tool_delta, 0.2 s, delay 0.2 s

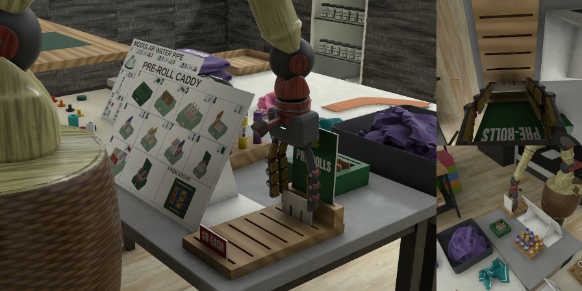R 153 521 1134, 7 100 5, -61 0 79, 81. Base. Camera 598, 0 35 94, 100 0 0

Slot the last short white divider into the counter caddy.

R496501447500500500491
